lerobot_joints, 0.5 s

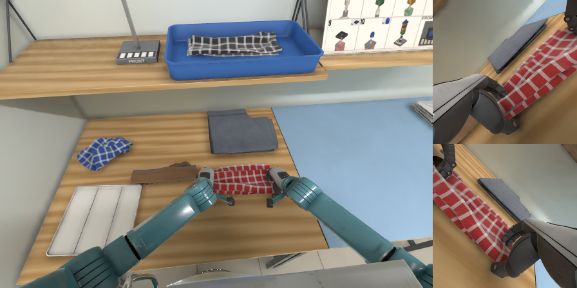R joints 2 32 -30 97 1 -48 43, 417 -249 796, 6 0 -100, 100 -1 6, 49, tips 14 14 124, 21 79 126, 4 79 125. L joints 23 2 -57 74 -17 -59 59, 441 -12 796, 6 0 -100, -99 9 -6, 51, tips 14 -13 124, 21 -79 125, 4 -79 125. Torso joints 420. Base. Head -6 52. Camera 109 -7 1470, 62 -6 -78, -10 -99 0
{"right_j1.pos": 2.5, "right_j2.pos": 31.5, "right_j3.pos": -30.2, "right_j4.pos": 97.2, "right_j5.pos": 0.6, "right_j6.pos": -47.8, "right_j7.pos": 42.7, "right_grip.pos": 52, "right_thumb_x.pos": 14.4, "right_thumb_y.pos": 14.5, "right_thumb_z.pos": 124.0, "right_index_x.pos": 21.2, "right_index_y.pos": 78.9, "right_index_z.pos": 125.6, "right_middle_x.pos": 3.9, "right_middle_y.pos": 79.0, "right_middle_z.pos": 125.0, "left_j1.pos": 22.5, "left_j2.pos": 1.9, "left_j3.pos": -56.5, "left_j4.pos": 74.3, "left_j5.pos": -17.1, "left_j6.pos": -59.2, "left_j7.pos": 59.4, "left_grip.pos": 53, "left_thumb_x.pos": 14.3, "left_thumb_y.pos": -13.3, "left_thumb_z.pos": 123.9, "left_index_x.pos": 21.3, "left_index_y.pos": -79.2, "left_index_z.pos": 125.0, "left_middle_x.pos": 4.3, "left_middle_y.pos": -79.4, "left_middle_z.pos": 125.1, "t1.pos": 419.9, "forward.pos": 0.0, "left.pos": 0.0, "turn_left.pos": 0.0, "pan.pos": -5.8, "tilt.pos": 51.5}

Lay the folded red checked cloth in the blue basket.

{"right_j1.pos": 2.7, "right_j2.pos": 31.4, "right_j3.pos": -30.3, "right_j4.pos": 96.5, "right_j5.pos": 0.5, "right_j6.pos": -47.4, "right_j7.pos": 42.7, "right_grip.pos": 34, "right_thumb_x.pos": 15.4, "right_thumb_y.pos": 27.7, "right_thumb_z.pos": 123.4, "right_index_x.pos": 21.2, "right_index_y.pos": 70.2, "right_index_z.pos": 124.6, "right_middle_x.pos": 3.9, "right_middle_y.pos": 75.0, "right_middle_z.pos": 125.0, "left_j1.pos": 22.6, "left_j2.pos": 1.8, "left_j3.pos": -56.5, "left_j4.pos": 73.5, "left_j5.pos": -17.3, "left_j6.pos": -58.7, "left_j7.pos": 59.6, "left_grip.pos": 35, "left_thumb_x.pos": 15.4, "left_thumb_y.pos": -27.4, "left_thumb_z.pos": 122.9, "left_index_x.pos": 20.3, "left_index_y.pos": -71.2, "left_index_z.pos": 124.0, "left_middle_x.pos": 4.3, "left_middle_y.pos": -75.3, "left_middle_z.pos": 124.1, "t1.pos": 419.3, "forward.pos": 0.0, "left.pos": -0.1, "turn_left.pos": 0.0, "pan.pos": -5.7, "tilt.pos": 51.5}
